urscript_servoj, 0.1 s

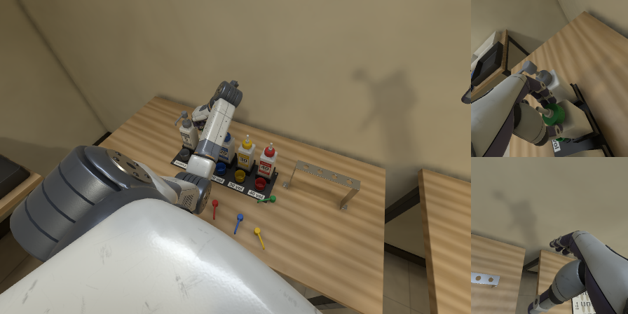R joints 104 18 -75 82 -113 94 -120, 626 -26 572, 0 0 -100, 100 0 0, 96, tips 15 -12 123, 21 106 124, 4 106 125, -13 107 122, -28 104 102. L joints 22 15 22 86 -35 -106 75, 460 558 184, 0 3 -100, 39 -92 -3, 34, tips 15 -21 124, 24 -69 126, 6 -70 126, -10 -41 66, -21 -39 59. Torso joints 850. Base. Head 44 52. Camera 106 51 774, 44 43 -79, 69 -72 0
servoj([1.8106, 0.3090, -1.3116, 1.4286, -1.9721, 1.6359, -2.0862]) # right
rq_move(0) # right
set_thumb([0.015, -0.012, 0.123]) # right
set_index([0.021, 0.106, 0.124]) # right
set_middle([0.004, 0.106, 0.125]) # right
set_ring([-0.013, 0.107, 0.122]) # right
set_little([-0.028, 0.104, 0.102]) # right
servoj([0.3874, 0.2702, 0.3916, 1.4954, -0.6101, -1.8450, 1.3087]) # left
rq_move(166) # left
set_thumb([0.015, -0.021, 0.124]) # left
set_index([0.024, -0.069, 0.126]) # left
set_middle([0.006, -0.070, 0.126]) # left
set_ring([-0.010, -0.041, 0.066]) # left
set_little([-0.021, -0.039, 0.059]) # left
set_torso([0.850])
set_base([0.000, 0.000, 0.0000])
set_head([0.7665, 0.9113])

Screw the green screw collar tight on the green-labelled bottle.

servoj([1.8119, 0.3070, -1.3111, 1.4261, -1.9713, 1.6370, -2.0868]) # right
servoj([0.2104, 0.3349, 0.3806, 1.6822, -0.3585, -1.6595, 0.9926]) # left
rq_move(210) # left
set_thumb([0.016, -0.037, 0.120]) # left
set_index([0.023, -0.063, 0.124]) # left
set_middle([0.006, -0.064, 0.123]) # left
set_ring([-0.010, -0.041, 0.063]) # left
set_little([-0.021, -0.039, 0.056]) # left
set_base([0.000, 0.000, 0.0001])
